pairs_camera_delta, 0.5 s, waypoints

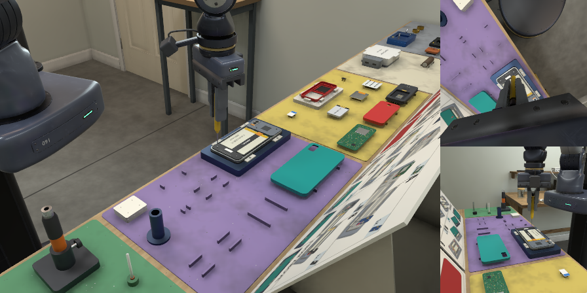R -4 -66 724, 1 83 55, -50 -48 73, 11. Base. Camera 449, -1 -83 -55

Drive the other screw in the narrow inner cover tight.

position x=-1 y=-1 z=+2 rotation rx=-0.5 ry=-49.4 rz=-32.4 grip=-11 | base forward=+0 left=+0 turn_left=+0.0
